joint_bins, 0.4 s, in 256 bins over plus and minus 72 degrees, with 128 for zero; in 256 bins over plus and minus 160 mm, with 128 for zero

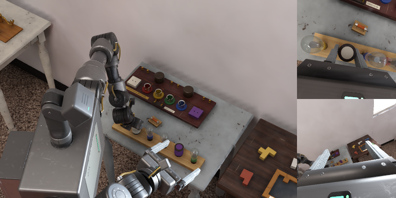R joints 137 45 -83 144 -49 -12 -14, 407 -64 720, 60 73 -32, 74 -66 -12, 110. L joints -2 78 -71 121 -2 -67 -32, 202 533 74, 22 43 -88, 90 -45 0, 45. Torso joints 915. Base. Camera 388 -764 1798, -6 65 -76, 100 8 -1

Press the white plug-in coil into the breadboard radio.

128 128 128 128 128 128 128 255 128 131 129 132 123 127 133 82 128 128 128 128
